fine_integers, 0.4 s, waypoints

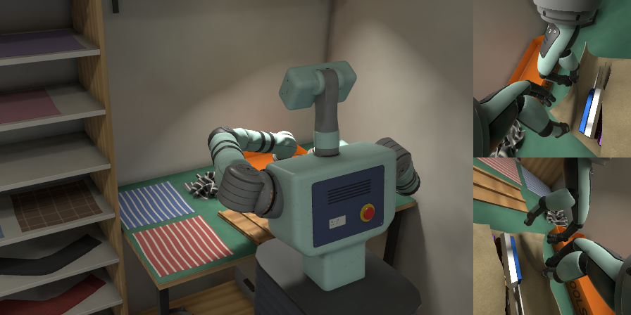R 503 -246 57, 3 2 -100, 78 63 4, 0, tips 13 33 105, 19 41 105, 4 37 105. L 496 -177 76, -13 7 -99, -88 44 15, 45, tips 13 -10 104, 17 -68 105, 3 -68 105. Base. Camera -899 811 1013, 78 -44 -44, -49 -87 2
50279,-24603,5731,13503,28182,543,0,1345,3252,10477,1871,4104,10517,430,3677,10454,49612,-17742,7637,16081,-26045,-1919,4523,1293,-1012,10434,1742,-6810,10518,340,-6780,10521,0,0,0

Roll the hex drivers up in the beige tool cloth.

50258,-24603,5743,13501,28184,537,0,1599,5976,9121,1487,2276,9538,410,2872,9954,48562,-17064,8236,14508,-27483,-1057,4558,1300,-956,10407,1727,-6920,10498,343,-6805,10499,-1,-5,0
